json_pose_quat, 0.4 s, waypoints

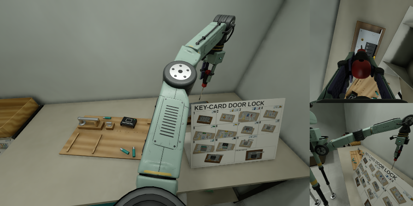R 797 -350 1021, 0 0 -100, -94 -33 0, 30. Base. Camera 240 -9 1355, 74 -8 -66, -10 -99 0
{"arm": {"position": [0.797, -0.350, 1.021], "rotation": [0.001, -0.816, 0.578, 0.001], "gripper": 0.030}, "base": [0.000, 0.000, 0.000]}

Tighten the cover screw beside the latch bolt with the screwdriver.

{"arm": {"position": [0.783, -0.368, 1.022], "rotation": [0.002, -0.980, 0.201, 0.001], "gripper": 0.021}}
